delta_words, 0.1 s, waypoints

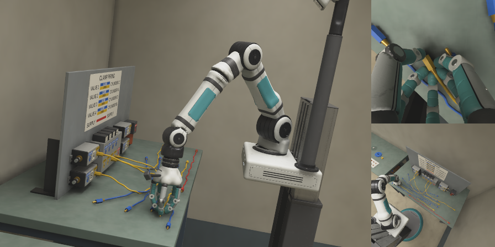R 2 547 1259, -2 99 -15, 14 15 98, 24, tips 0 -33 147, 15 -5 147, 8 10 148, -8 10 148, -14 -5 148. Base. Camera 565, 3 19 98, 99 -15 0

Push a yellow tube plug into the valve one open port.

R up 4 away 2 tipnear 12 tipleft 2 close 20t500510496i488504493m491489492r509489493l513504492 B500500500
